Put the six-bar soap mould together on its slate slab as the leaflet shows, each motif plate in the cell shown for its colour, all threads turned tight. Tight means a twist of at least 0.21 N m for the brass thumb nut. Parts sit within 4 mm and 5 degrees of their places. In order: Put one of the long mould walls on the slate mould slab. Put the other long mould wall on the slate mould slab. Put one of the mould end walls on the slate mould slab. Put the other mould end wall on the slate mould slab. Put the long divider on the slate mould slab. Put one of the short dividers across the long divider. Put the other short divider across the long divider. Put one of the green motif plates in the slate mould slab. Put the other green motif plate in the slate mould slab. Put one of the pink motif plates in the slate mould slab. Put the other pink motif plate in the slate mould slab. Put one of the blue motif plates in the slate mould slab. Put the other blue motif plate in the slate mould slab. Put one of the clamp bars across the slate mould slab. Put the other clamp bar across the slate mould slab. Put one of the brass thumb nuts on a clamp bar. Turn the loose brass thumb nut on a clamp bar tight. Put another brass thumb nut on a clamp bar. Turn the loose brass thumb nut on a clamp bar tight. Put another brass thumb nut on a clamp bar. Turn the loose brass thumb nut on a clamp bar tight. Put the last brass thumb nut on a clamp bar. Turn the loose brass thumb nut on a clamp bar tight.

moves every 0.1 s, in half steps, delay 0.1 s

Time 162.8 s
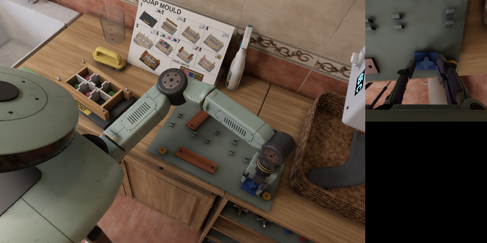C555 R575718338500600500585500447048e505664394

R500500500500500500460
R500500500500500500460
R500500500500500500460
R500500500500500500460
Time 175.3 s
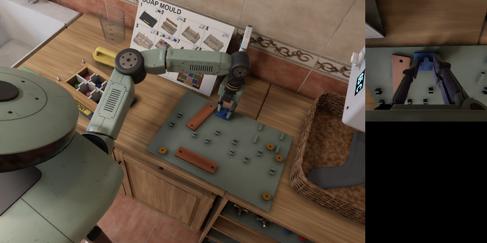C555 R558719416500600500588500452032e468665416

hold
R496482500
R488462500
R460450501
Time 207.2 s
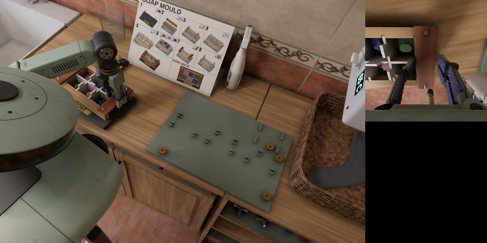C555 R450706415500600500581500442054e371666376

R521460481500502500500
R543470459500506500500
R562492440500512500500
R576514426500516500500
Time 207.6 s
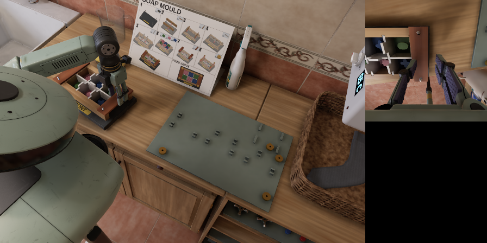C555 R454699411500600500580500440042e373661377

R581526419500518500500
R581528419498516500500e552490558
R581526419498516500500e564500574
R583528419498518498500e579506583
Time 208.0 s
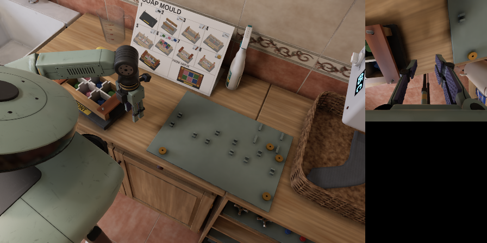C555 R471703394499600501572501431042e383656386

R579526421498518498500e591504581
R579526421498516498500e609512585
R568524434500514498500e606518571
R554522446500512498500e596526559
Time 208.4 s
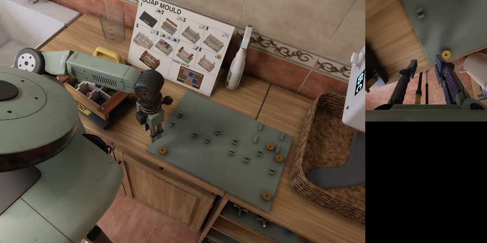C555 R488708377499600500563501422042e403656404

R533522467498508498500e561520534
R517522481e531512517
R508516494
R502510498
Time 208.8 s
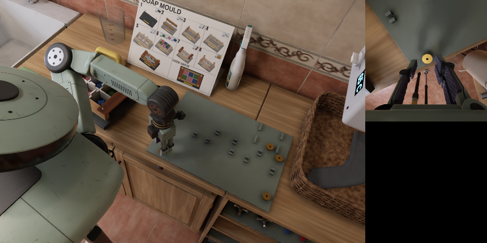C555 R496713369500600500558500418042e418659412

R500506500
hold
hold
hold
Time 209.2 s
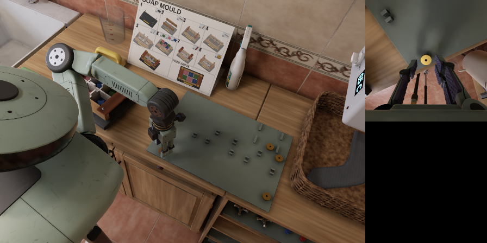C555 R497715369500600500558500418042e418660412

R502512502
R502524502
R502526502
R500520502
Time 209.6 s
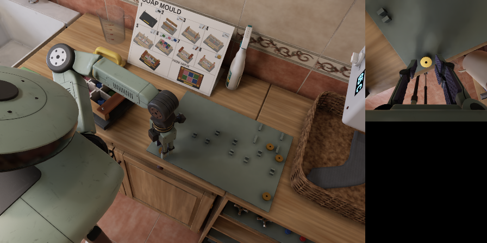C555 R497718369500600500558500418042e418661413

R500514500
R500510500
hold
hold
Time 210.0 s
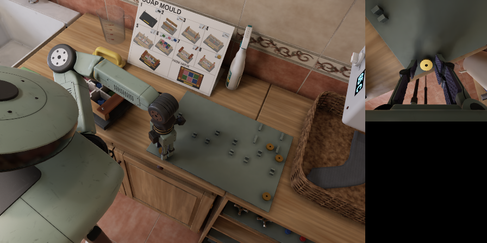C555 R497721369500600500558500418042e418662413

R500500500500500500460
R500500500500500500460
R500500500500500500460
hold
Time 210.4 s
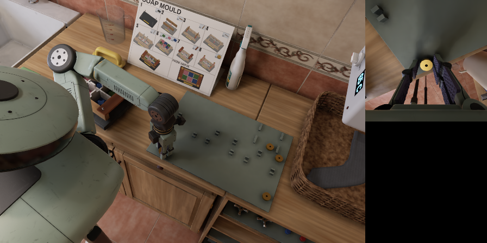C555 R497721369500600500558500418031e418662413

hold
hold
hold
hold
R494482506500498500500
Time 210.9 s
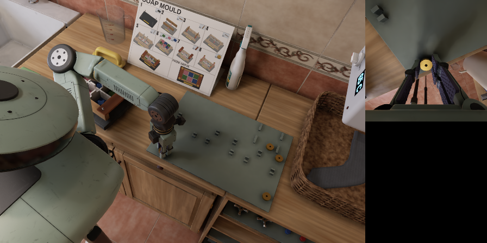C555 R497721369500600500558500418025e418662413

R484464515500492500500
R467456535500470500500
R450458554500446502500
R438458568500430502500
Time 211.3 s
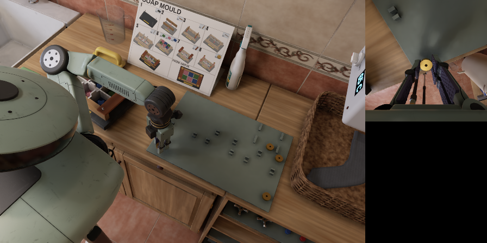C555 R494715373501600500566500424025e411661410

R432458572500424502500
R432458574500422502500e416490431
R432458574502422502500e428490432
R428466578502422502500e438486428
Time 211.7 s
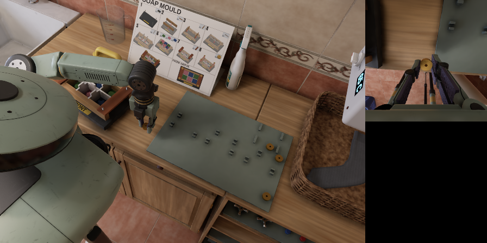C555 R480706388500600499595499470025e390659396

R427476580500422502500e446484430
R427484580500422502500e458486437
R425488582502420502500e466490447
R425492582502422502500e471514471
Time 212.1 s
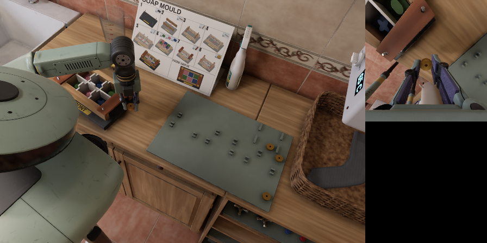C555 R464700405500600499596500528025e378656382

R425494582502424502500e479512479
R427494582502424502500e487494474
R425494582502422502500e493488476
R427494580502424502500e496498490
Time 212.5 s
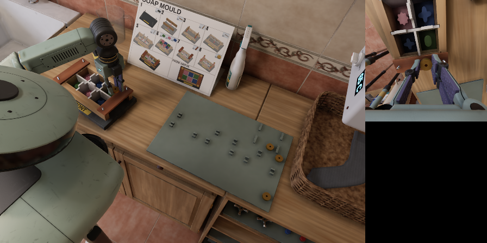C555 R447698423500600499565500576025e374657375

R427496582502422502500e498508504
R427496582500422502500e504500508
R429496580500424502500e508494510
R429496580502424502500e511500518
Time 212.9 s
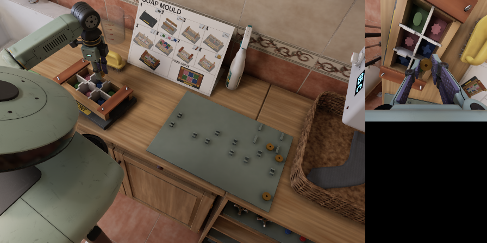C555 R431697440501600499512501599025e373658375

R429496580502424502500e515498522
R432498576502428502500e517498525
R444498566502440502500e517504527
R462508547502460502500e515496518
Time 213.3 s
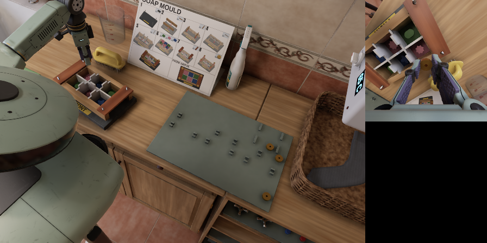C555 R416696457501600499457502590025e376657379

R477516529502478502500
R492516512
R498512504
R500506502
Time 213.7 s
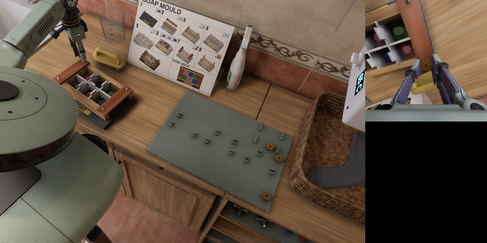C555 R409698464500600500439500580025e378657382

R500504502
hold
hold
hold
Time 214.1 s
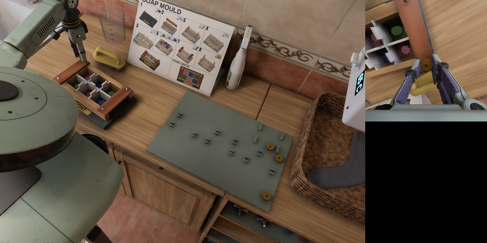C555 R409699464500600500440500580025e378658382

R502502500
R500506500
R500510498
R500512498
R500512500
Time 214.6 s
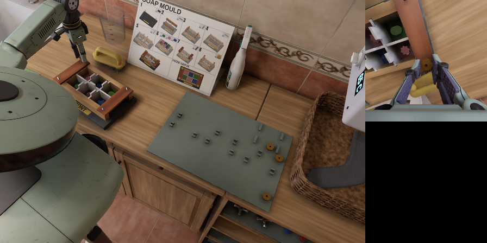C555 R409701464500600500440500580025e377658382

R500512500
R500508500
hold
hold
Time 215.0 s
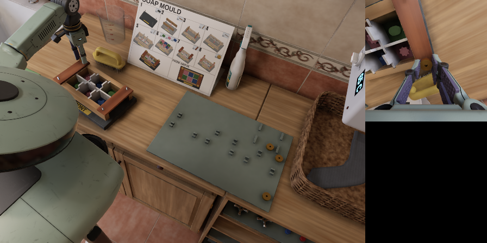C555 R409703464500600500440500580025e377659382

R502502500500544500500
R502502500500588500500
R502502500500606500500
R500502500500608500500
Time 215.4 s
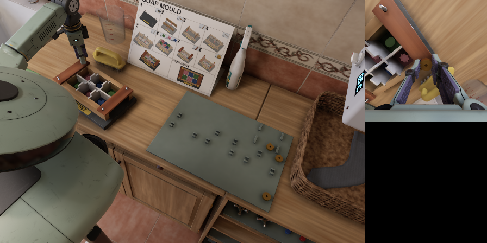C555 R409703464500600500477500597025e376661382

R500502500500608500500
R500502500500608500500
R500502500500606500500
R500502500500608500500e500500500
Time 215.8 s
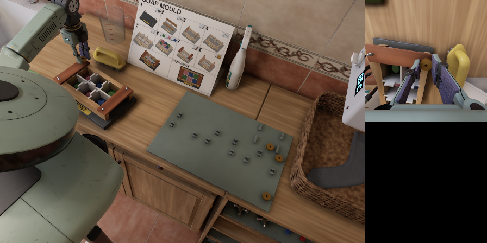C555 R409703464500600500554500584025e376665384

R500502500500606500500
R500502500500608500500
R500502500500608500500e500500500
R500502500500606500500e500490494
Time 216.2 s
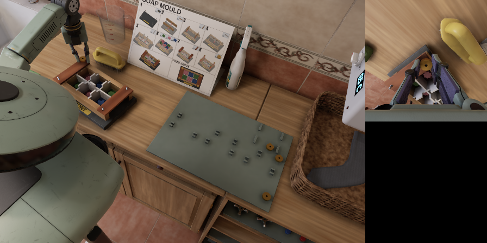C555 R409703464500600500598500520025e376666384

R500502500500604500500
R500502500500606500500
R500502500500606500500e502496502
R498502500500606500500
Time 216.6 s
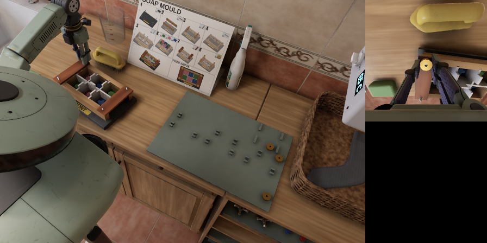C555 R410703464500600500583500444025e376667384

R498502500500606500500
R500502502500606502500e500504502
R500502502500606500500e502486496
R500502502500608500500
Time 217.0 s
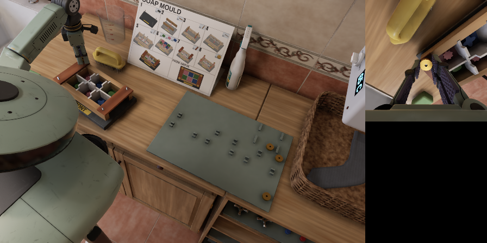C555 R410703464500600500519500402025e376667384

R500502502500608500500
R500502502500606500500e500500498
R500502502502606500500e502488496
R500502502502606500500
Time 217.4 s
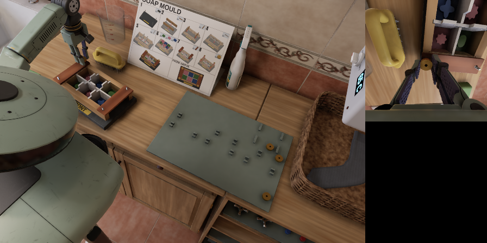C555 R410703464500600500442500419025e376666384

R500502502500606500500
R500502502500604500500e500502500
R500502502502608500500e500490496
R500502502502598500511
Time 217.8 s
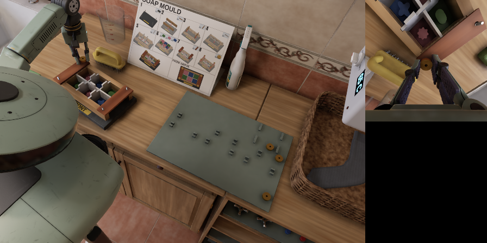C555 R410703464500600500401500485025e376666384

R502502502500560500500
R502502502500512500500
R500500500500454500500
R500498500500412500500
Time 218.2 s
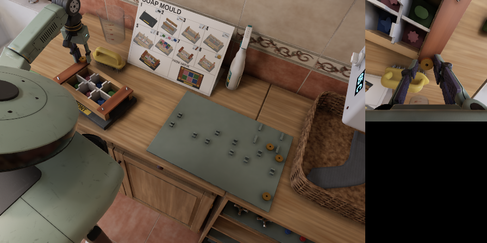C555 R410703464500600500401500515037e376666384

R500498500500394500500
R498500500500392500500
R500500500502388500500
R500500502502392500500e506472490
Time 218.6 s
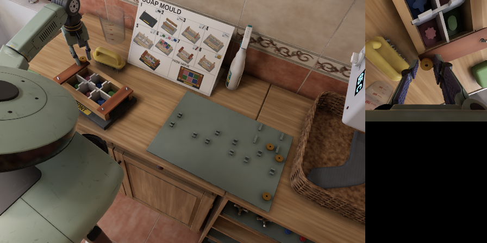C555 R410703464500600500420500440037e376663383

R500500502500392500500
R498500500500392500500e504490498
R500500500500392500500e498504500
R500500500500392500500
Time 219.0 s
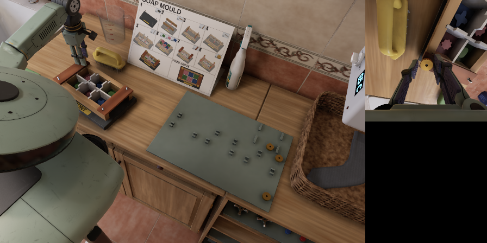C555 R410703464500600500489500401037e377658382

R500500500500390500500e498506502
R498500500500390500500
R498500500500392500500e502496500
R500498500500390500500e498504500
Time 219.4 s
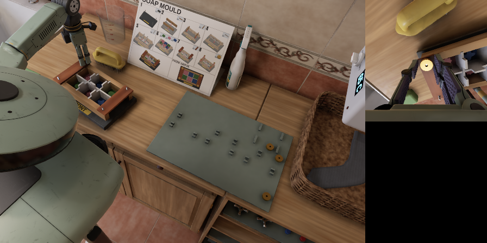C555 R409703464500600500566500425037e377659382

R500500500500392500500
R500502500500390500500e502494496
R500500498500390500500e498504498
R498500498500390500500
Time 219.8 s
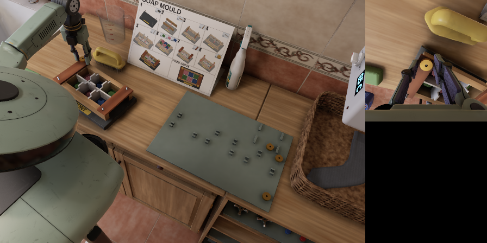C555 R409703464500600500599500487037e377658382

R498500500500392500500e498502500
R500500500500392500500e498508502
R502500500500392500500
R500500498500392500500e498504502
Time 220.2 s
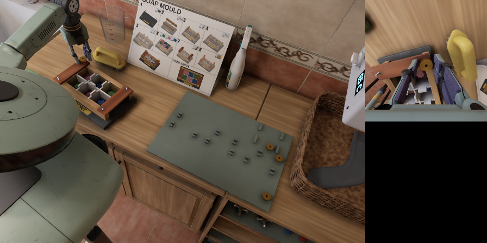C555 R409703464500600500570500572037e377659382

R500498498500392500500
R500502500500390500500e502492498
R502500500500392500500e500504502
R502500500500390500464e498506500
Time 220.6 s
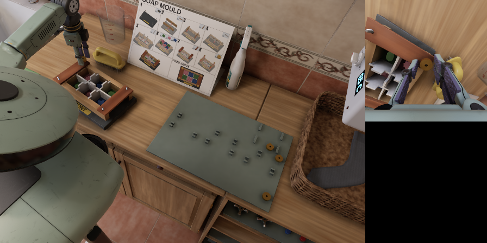C555 R409703464500600500506500600037e377658381

R500500500498392500500e502496500
R500500500498400500500e504492500
R500500500500438500500
R500500498500478500500
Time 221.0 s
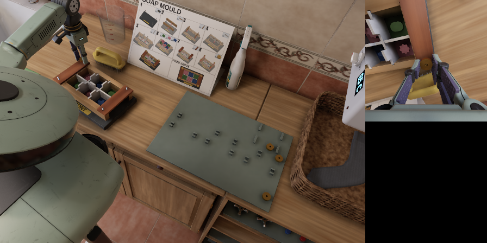C555 R410703464500600500428500570026e377658381

R500500498500496500500
hold
R500500498500508500500
R500500498500546500500
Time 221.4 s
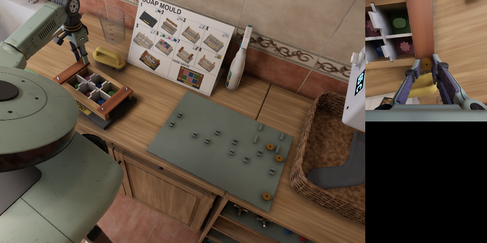C555 R410703464500600500426500567025e377657381

R500500498500588500500
R498500500500608500500
R498500500500610500500
R498500500500608500500
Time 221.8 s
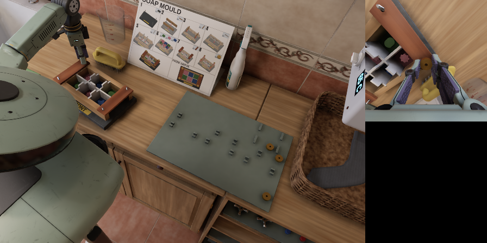C555 R410703464500600500480500598025e377661382

R498500500500610500500
R498500500500610500500e496526510
R498500502500612500500
R498500502500608500500e502494500
